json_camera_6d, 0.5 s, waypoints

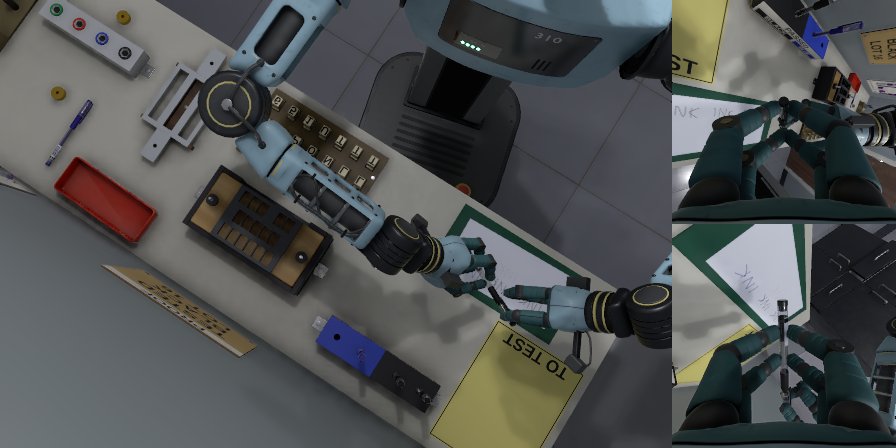R 244 80 1058, 73 22 65, 61 -65 -46, 3, tips 18 -10 130, 19 9 130, -19 9 130, -19 -9 130. L 284 131 1001, -67 3 74, -73 -23 -64, 3, tips 19 9 130, 19 -10 130, -19 -3 130, -19 6 130. Base. Camera 1186, -1 -11 -99
{"right": {"position": [0.244, 0.080, 1.058], "rotation": [-0.319, -0.728, 0.608, 0.608, -0.649, -0.458], "gripper": 0.003, "thumb": [0.018, -0.010, 0.130], "index": [0.019, 0.009, 0.130], "middle": [-0.019, 0.009, 0.130], "ring": [-0.019, -0.009, 0.130]}, "left": {"position": [0.284, 0.131, 1.001], "rotation": [-0.146, 0.973, -0.177, -0.730, -0.227, -0.644], "gripper": 0.003, "thumb": [0.019, 0.009, 0.130], "index": [0.019, -0.010, 0.130], "middle": [-0.019, -0.003, 0.130], "ring": [-0.019, 0.006, 0.130]}, "base": [0.000, 0.000, 0.000]}

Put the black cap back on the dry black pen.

{"right": {"position": [0.244, 0.081, 1.058], "rotation": [-0.311, -0.730, 0.608, 0.613, -0.643, -0.459], "gripper": 0.000, "thumb": [0.018, 0.015, 0.115], "index": [0.020, -0.029, 0.099], "middle": [-0.018, -0.028, 0.101], "ring": [-0.018, 0.027, 0.102]}, "left": {"position": [0.276, 0.113, 1.017], "rotation": [-0.152, 0.973, -0.171, -0.730, -0.227, -0.645], "gripper": 0.000, "thumb": [0.019, -0.017, 0.114], "index": [0.018, 0.029, 0.100], "middle": [-0.019, 0.034, 0.098], "ring": [-0.019, -0.031, 0.100]}, "base": [0.000, 0.000, 0.000]}
